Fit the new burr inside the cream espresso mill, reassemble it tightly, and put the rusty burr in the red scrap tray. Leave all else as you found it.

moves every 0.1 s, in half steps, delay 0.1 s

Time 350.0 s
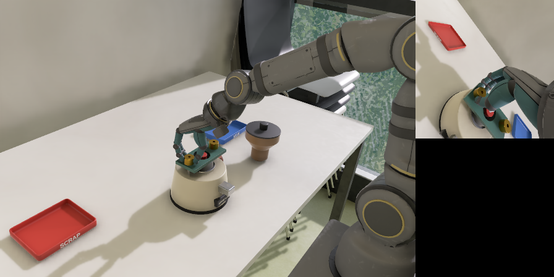C530 R496615428500600500414500550015t512525603i521553605m505553605e576532377

R498498498500564500500
R498498498502572498500t505516495i497489497m500491496
R498498500502592498500
R496496500502600498500
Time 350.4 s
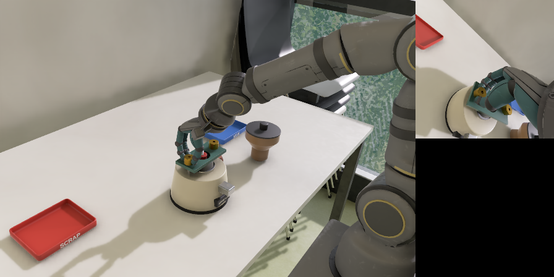C530 R496615428499600499446501584015t512526603i520554605m505553605e574532377

R496496502504586498500
R496496500504560498500
R496496500502534498500
hold
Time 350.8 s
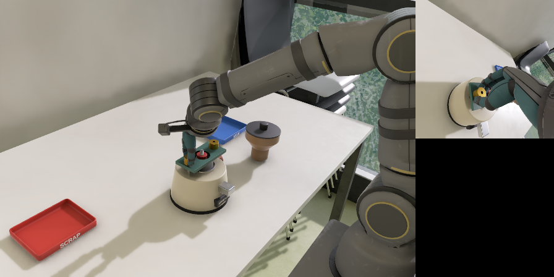C530 R496615428499600500489500599015t513525604i520553605m506552605e569533380

hold
hold
R496498500500526500500
R496498500500550500500
